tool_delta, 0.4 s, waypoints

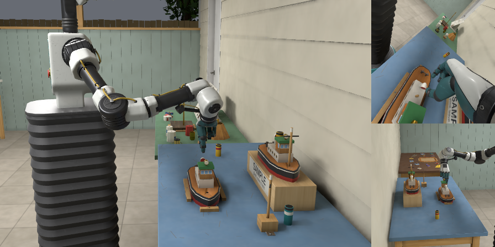R 65 420 1343, 2 100 2, -7 -2 100, 19, tips 15 23 124, 16 71 126, 7 43 74, -10 40 66, -22 39 60. Base. Camera 577, 0 24 97, 100 -1 0

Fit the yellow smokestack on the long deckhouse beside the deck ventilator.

R500500501500500500564t500467499i506533499m499551551r500500500l501500500 B500500500
